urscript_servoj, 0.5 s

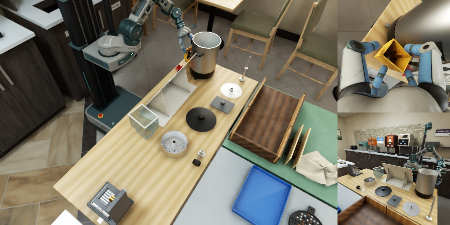R joints -30 -55 47 98 56 34 146, 474 399 864, 66 -26 -70, -16 -97 20, 101, tips 0 -60 158, 50 0 157, 0 61 157, -39 0 158. Torso joints 571. Base. Camera 1113 -861 1862, -34 52 -78, 83 55 1
servoj([-0.5234, -0.9534, 0.8158, 1.7164, 0.9716, 0.5980, 2.5458])
rq_move(94)
set_thumb([0.000, -0.060, 0.158])
set_index([0.050, 0.000, 0.157])
set_middle([0.000, 0.061, 0.157])
set_ring([-0.039, 0.000, 0.158])
set_torso([0.571])
set_base([0.000, 0.000, 0.0000])

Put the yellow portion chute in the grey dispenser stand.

servoj([-0.5245, -0.9513, 0.8161, 1.7140, 0.9721, 0.6003, 2.5431])
rq_move(158)
set_thumb([0.000, -0.039, 0.157])
set_index([0.048, 0.000, 0.157])
set_middle([0.000, 0.042, 0.157])
set_ring([-0.030, 0.000, 0.158])
set_base([0.000, 0.000, -0.0003])
